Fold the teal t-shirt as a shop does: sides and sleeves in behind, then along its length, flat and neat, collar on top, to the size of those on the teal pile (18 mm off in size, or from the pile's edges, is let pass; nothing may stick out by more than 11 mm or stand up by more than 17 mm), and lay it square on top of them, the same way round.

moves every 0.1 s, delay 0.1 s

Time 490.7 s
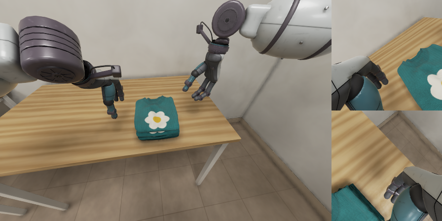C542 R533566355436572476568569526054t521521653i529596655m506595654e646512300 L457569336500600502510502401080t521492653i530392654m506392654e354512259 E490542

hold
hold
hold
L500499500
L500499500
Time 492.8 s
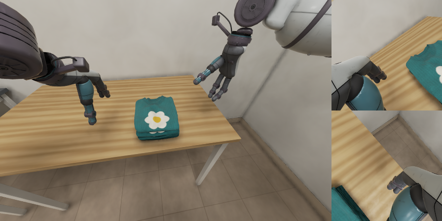C542 R547559349438574472567568530119t522487652i530629654m506630655e655513290 L444562328500600502510502401119t521513652i530373654m505370654e346513243 E490542

R512495495500498500500 L490494493
R512495496500498500500 L491495493
R511495496 L491495494
R510495497500499499500 L491495494
R509495497500498499500 L491495495
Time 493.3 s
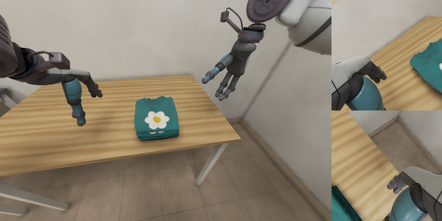C542 R553557347439574471567567532119t522486652i530630653m506630654e658514285 L439559324500600502510502401119t521513652i530373654m505370654e343514236 E490542

R509495497 L492496495
R508496497 L493497496
R506497498500499500500 L495497497
R503499499 L497498498
hold
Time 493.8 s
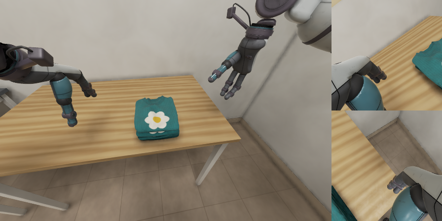C542 R557555346440574470566567534119t522486652i530630653m506630654e660515283 L436558323500600502510502401119t521513652i530373654m505370654e342515232 E490542

hold
R500500500
hold
hold
hold
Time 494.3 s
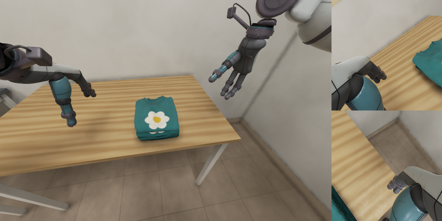C542 R557555346440574470566567534119t522486652i530630653m506630654e660515283 L436558322500600502510502401119t521513652i530373654m505370654e342515232 E490542

hold
hold
